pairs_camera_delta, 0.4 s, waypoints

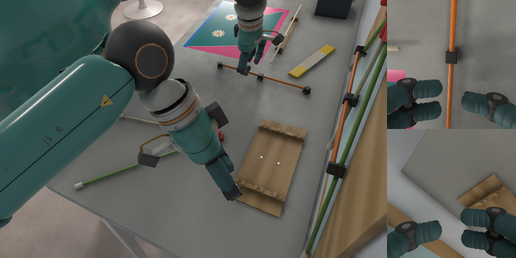R 54 80 421, 47 67 58, -26 -52 81, 17, tips 0 -18 130, 12 16 131, -12 16 131. L 164 -181 779, 18 49 85, -50 79 -36, 17, tips 0 18 130, 12 -16 131, -12 -17 130. Base. Camera 535, -9 -64 -76

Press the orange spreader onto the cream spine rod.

R: position x=+0 y=+0 z=+0 grip=+1 thumb thumb_x=+0 thumb_y=+0 thumb_z=+0 index index_x=+0 index_y=+1 index_z=+0 middle middle_x=+0 middle_y=+1 middle_z=+0 | L: position x=+9 y=+18 z=+29 rotation rx=+0.0 ry=+0.3 rz=+0.0 grip=+1 index index_x=+0 index_y=-1 index_z=+0 middle middle_x=+0 middle_y=+0 middle_z=+0 | base forward=+0 left=+0 turn_left=+0.0
